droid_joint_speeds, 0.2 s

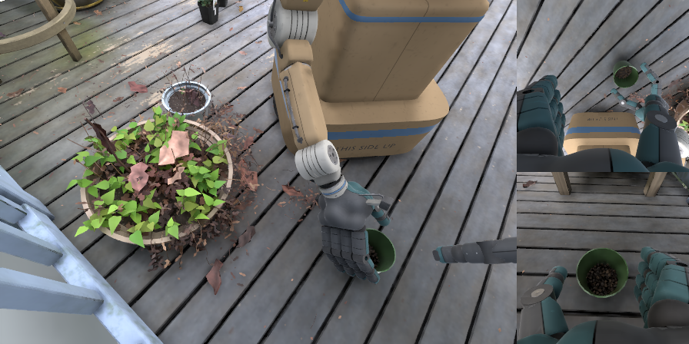R joints 18 8 84 54 -43 23, 569 -118 116, 54 54 -64, 71 -70 0, 138, tips 0 -84 181, 43 79 184, 14 79 184, -14 79 184, -43 79 184. L joints 73 -5 62 4 -116 115, 648 -2 321, -20 0 -98, 0 -100 0, 156, tips 0 97 180, 43 -93 183, 14 -93 183, -14 -93 183, -43 -93 183. Torso joints 24. Camera 708 -452 729, -51 11 -85, 12 99 6

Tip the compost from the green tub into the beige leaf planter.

[0.24, -0.10, -0.62, 0.25, 0.29, -0.42, 0.23, 0.000, 0.026, 0.000, 0.000, -0.029, -0.005, 0.000, -0.029, -0.005, 0.000, -0.029, -0.005, 0.000, -0.029, -0.005, 0.00, 0.00, 0.00, 0.00, 0.00, 0.00, 0.00, 0.000, 0.000, 0.000, 0.000, 0.000, 0.000, 0.000, 0.000, 0.000, 0.000, 0.000, 0.000, 0.000, 0.000, 0.000, 0.000]
